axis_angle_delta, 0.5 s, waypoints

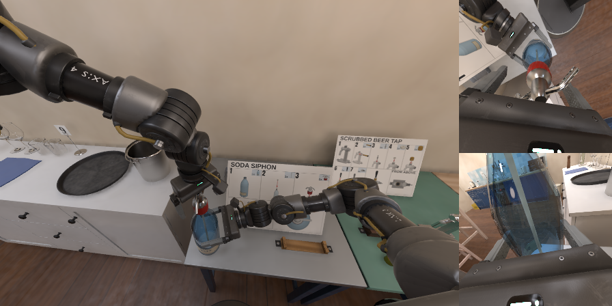R 392 44 133, -4 98 -20, 100 4 -1, 96. L 400 40 292, -1 0 -100, -55 84 1, 110. Base. Camera 133 -13 698, 76 -10 -64, -14 -99 0

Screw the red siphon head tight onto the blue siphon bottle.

right position: 0.0 0.0 -0.6; rotation: -0.99 0.07 -0.15 0.8; gripper: 8.6
left position: 8.4 -4.9 2.8; rotation: 0.00 0.01 1.00 18.6
base: 0.0 0.0 0.0
